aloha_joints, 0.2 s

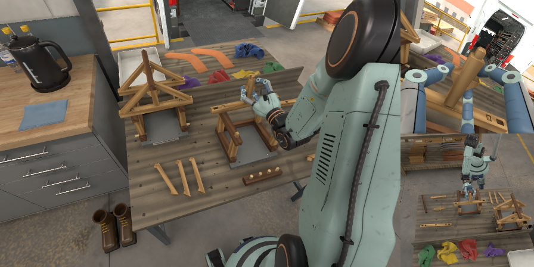R joints 31 30 133 146 83 -79, 530 -167 1070, 100 6 -1, 6 -100 -4, 38, tips 0 -32 147, 20 12 145, -22 14 145. Torso joints 283. Base. Head -17 53. Camera 43 188 1526, 58 -18 -80, -30 -96 0
[0.534, 0.529, 2.321, 2.545, 1.445, -1.373, 0.27, 0.000, -0.032, 0.147, 0.020, 0.012, 0.145, -0.022, 0.014, 0.145, 0.283, 0.000, 0.000, 0.000, -0.300, 0.920]

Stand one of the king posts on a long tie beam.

[0.534, 0.541, 2.318, 2.547, 1.454, -1.379, 0.16, 0.000, -0.015, 0.142, 0.020, 0.003, 0.143, -0.017, 0.000, 0.141, 0.283, 0.000, 0.000, 0.000, -0.299, 0.920]
